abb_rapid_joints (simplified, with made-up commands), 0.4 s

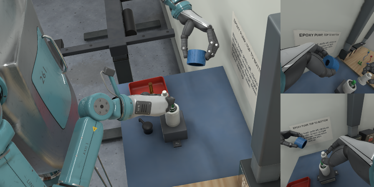R joints 12 23 -55 127 -20 -69 112, 389 -8 185, 39 69 -61, 87 -49 0, 6, tips 15 33 124, 15 62 125, 7 44 63. L joints 59 45 -73 79 127 -37 -3, 510 116 211, -28 -77 -57, -94 35 0, 45, tips 15 -16 124, 22 -76 126, 4 -76 125. Torso joints 525. Camera 337 -719 955, -1 70 -72, 98 -12 -13
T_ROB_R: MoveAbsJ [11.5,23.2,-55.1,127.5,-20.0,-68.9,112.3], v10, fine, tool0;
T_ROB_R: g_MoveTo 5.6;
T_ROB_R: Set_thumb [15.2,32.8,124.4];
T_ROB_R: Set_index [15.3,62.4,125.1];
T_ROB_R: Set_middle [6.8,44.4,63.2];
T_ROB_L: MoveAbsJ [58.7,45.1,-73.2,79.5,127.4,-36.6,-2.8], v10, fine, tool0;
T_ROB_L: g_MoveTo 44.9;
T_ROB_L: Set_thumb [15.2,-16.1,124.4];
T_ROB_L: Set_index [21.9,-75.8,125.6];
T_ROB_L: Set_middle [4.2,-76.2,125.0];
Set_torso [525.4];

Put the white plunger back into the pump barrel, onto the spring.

T_ROB_R: MoveAbsJ [14.4,18.0,-55.2,122.7,-20.3,-70.1,111.5], v80, fine, tool0;
T_ROB_R: g_MoveTo 0.0;
T_ROB_R: Set_thumb [16.4,45.0,120.4];
T_ROB_R: Set_index [17.4,51.8,122.2];
T_ROB_R: Set_middle [6.8,44.4,63.1];
T_ROB_L: g_MoveTo 29.9;
T_ROB_L: Set_thumb [16.8,-38.0,120.3];
T_ROB_L: Set_index [20.4,-62.2,123.0];
T_ROB_L: Set_middle [4.2,-69.3,123.6];
